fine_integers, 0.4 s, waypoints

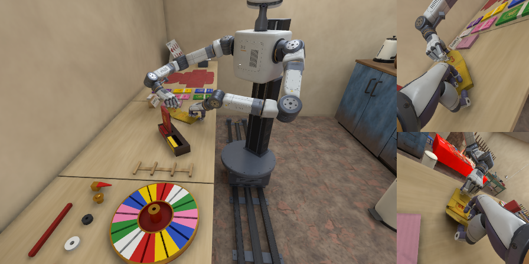R 555 -202 33, -6 24 -97, -22 95 24, 18, tips 17 24 107, 17 70 108, 6 43 74, -10 40 66, -21 39 60. L 501 -57 6, 5 -25 -97, -20 95 -25, 12, tips 18 -28 106, 17 -66 108, 7 -44 75, -9 -40 66, -21 -39 59. Base. Camera 1094 689 525, -53 -65 -54, -76 65 -4
55538,-20167,3268,3498,-30649,-3780,1834,1695,2358,10650,1709,7035,10765,641,4350,7416,-957,4040,6587,-2147,3901,5973,50094,-5695,552,-3273,30713,-3939,1179,1760,-2802,10645,1735,-6612,10762,653,-4351,7469,-944,-4017,6601,-2115,-3880,5943,0,0,0

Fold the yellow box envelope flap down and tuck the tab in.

55135,-16511,5118,3461,-30246,-5666,1867,1674,2326,10655,1670,7007,10757,640,4364,7403,-961,4051,6556,-2116,3915,5948,50096,-5613,-258,-3268,30764,-3772,1253,1764,-2797,10646,1637,-6821,11082,651,-4352,7477,-943,-4010,6594,-2091,-3878,5946,2,-1,0
